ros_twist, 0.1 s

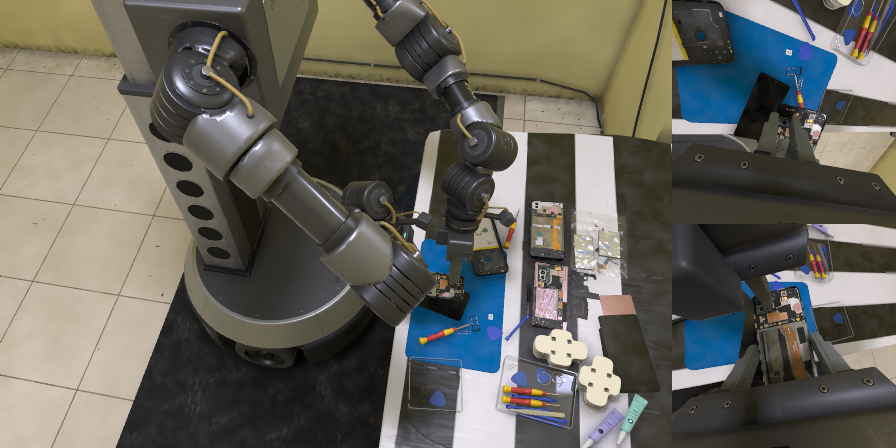R 395 -212 125, 54 -27 -80, 4 -94 34, 72. L 463 -186 121, 1 -34 -94, 2 -94 34, 17. Camera 418 -799 1203, -17 53 -83, 98 20 -7

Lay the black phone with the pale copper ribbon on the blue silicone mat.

right_twist: {linear: {x: 0.000, y: 0.000, z: 0.000}, angular: {x: 0.00, y: 0.00, z: 0.00}}
right_gripper: {position: 0.062}
left_twist: {linear: {x: 0.006, y: -0.009, z: -0.019}, angular: {x: -0.03, y: 0.08, z: 0.00}}
left_gripper: {position: 0.017}
